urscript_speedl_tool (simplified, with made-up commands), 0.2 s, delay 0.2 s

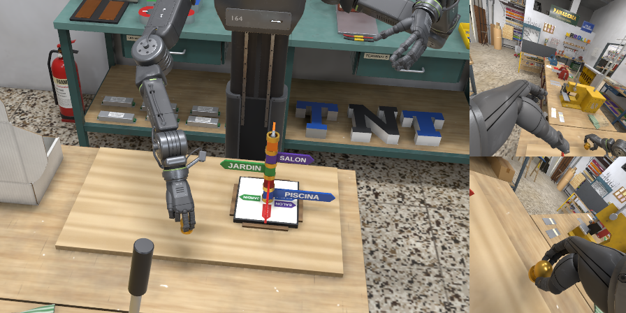R -93 1029 981, 0 100 0, 28 0 -96, 26, tips 13 18 104, 19 58 105, 5 56 105, -8 36 47, -18 35 43. L 345 583 1083, -82 55 -15, -18 0 98, 81, tips 13 10 103, 18 -89 104, 3 -89 105, -11 -90 102, -24 -88 86. Base. Camera 1154, 2 64 77, 100 -3 0

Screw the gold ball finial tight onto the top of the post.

right: speedl(in_tool([0.064, -0.023, -0.080, -0.01, 0.02, -0.44]), a=5)
right: rq_move(219)
right: set_thumb([0.000, 0.000, 0.000])
right: set_index([0.000, 0.000, 0.000])
right: set_middle([0.000, 0.000, 0.000])
right: set_ring([0.000, 0.000, 0.000])
right: set_little([0.000, 0.000, 0.000])
left: speedl(in_tool([0.000, 0.000, 0.000, 0.00, 0.00, 0.00]), a=5)
left: rq_move(0)
left: set_thumb([0.000, 0.000, 0.000])
left: set_index([0.000, 0.000, 0.000])
left: set_middle([0.000, 0.000, 0.000])
left: set_ring([0.000, 0.000, 0.000])
left: set_little([0.000, 0.000, 0.000])
set_base([0.000, 0.000, 0.00])
